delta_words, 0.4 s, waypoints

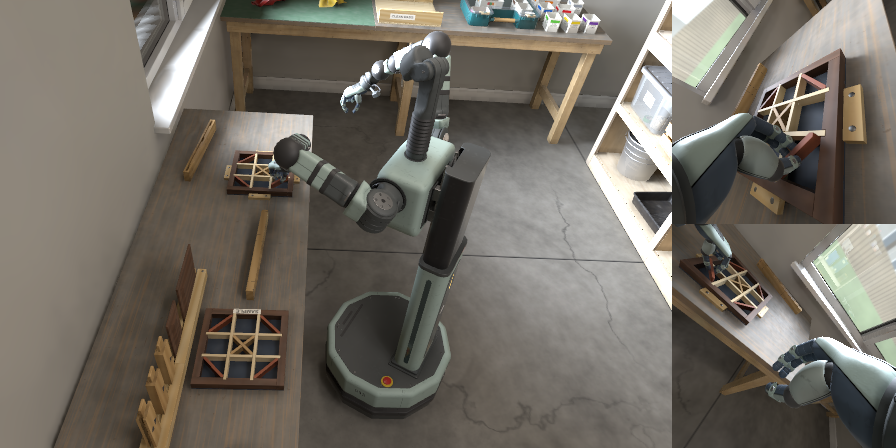R 128 1077 1761, 0 100 0, -99 0 17, 16, tips 13 25 104, 20 54 105, 6 54 105, -8 34 55. L -130 1234 1508, -2 100 5, 74 5 -67, 3, tips 13 -29 104, 20 -45 105, 5 -46 105, -9 -36 47. Base. Camera 1277, 5 69 72, 100 -7 0

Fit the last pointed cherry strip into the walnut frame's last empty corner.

R right 0 tipaway 0 close 1t500500500i500499500m500499500r500500500 L down 7 close 3t501488496i498506497m500505497r500500500 B500500500
